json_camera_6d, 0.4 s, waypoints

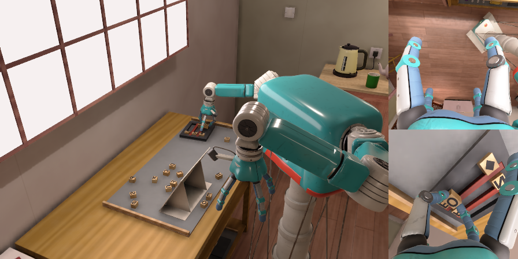R 69 -31 2054, -8 86 51, -94 -24 24, 22, tips 0 -19 123, 96 0 108, 0 17 124, -98 0 106. L 127 167 878, 2 87 50, -39 -45 80, 126, tips 0 73 123, 73 0 123, 0 -73 123, -73 0 123. Base. Camera 1043, -2 -87 -49
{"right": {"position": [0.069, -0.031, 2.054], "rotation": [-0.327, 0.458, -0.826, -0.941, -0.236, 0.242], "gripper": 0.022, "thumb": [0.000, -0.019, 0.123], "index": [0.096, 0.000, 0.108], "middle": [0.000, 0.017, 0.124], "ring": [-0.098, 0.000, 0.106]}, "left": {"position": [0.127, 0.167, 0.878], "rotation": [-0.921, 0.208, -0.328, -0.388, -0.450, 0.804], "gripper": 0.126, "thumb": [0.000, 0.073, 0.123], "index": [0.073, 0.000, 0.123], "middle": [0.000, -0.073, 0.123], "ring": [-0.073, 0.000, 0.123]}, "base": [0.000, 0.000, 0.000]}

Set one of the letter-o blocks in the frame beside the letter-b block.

{"right": {"position": [0.071, -0.025, 2.057], "rotation": [-0.328, 0.461, -0.825, -0.941, -0.232, 0.245], "gripper": 0.008, "thumb": [0.000, -0.014, 0.121], "index": [0.098, 0.000, 0.106], "middle": [0.000, 0.009, 0.120], "ring": [-0.098, 0.000, 0.107]}, "left": {"position": [0.127, 0.167, 0.878], "rotation": [-0.921, 0.208, -0.328, -0.388, -0.450, 0.804], "gripper": 0.126, "thumb": [0.000, 0.073, 0.123], "index": [0.073, 0.000, 0.123], "middle": [0.000, -0.073, 0.123], "ring": [-0.073, 0.000, 0.123]}, "base": [0.000, 0.000, 0.000]}
